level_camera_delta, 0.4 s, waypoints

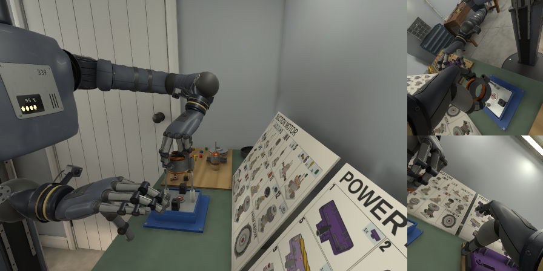R -110 246 313, 77 64 2, 64 -76 -11, 96, tips 15 -12 123, 21 106 124, 4 106 125, -13 107 122, -28 104 102. L -71 215 511, -1 100 1, 62 0 78, 54, tips 15 -12 124, 24 -82 126, 6 -81 125, -10 -42 56, -22 -41 51. Base. Camera 372, 0 28 96, 100 1 0

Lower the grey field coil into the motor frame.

R500500500t500500500i500500500m500500500r500500500l500500500 L500507499501499500485t503464491i498521497m500518496r500501500l501501500 B500500500
